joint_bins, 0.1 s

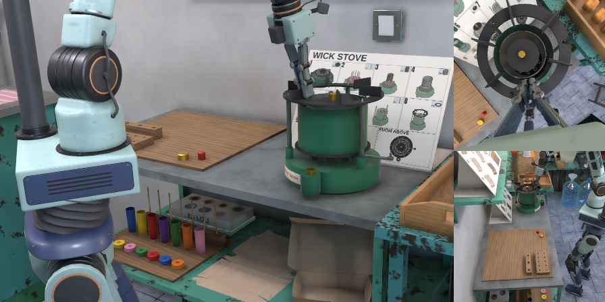R joints -37 17 -36 110 17 43 -18, 527 67 1102, 24 5 -97, 20 -98 0, 3. Torso joints 427. Base. Camera -43 -1182 1408, 27 91 -31, 95 -30 -5

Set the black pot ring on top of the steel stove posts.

128 128 128 128 129 127 127 1 128 128 128 128
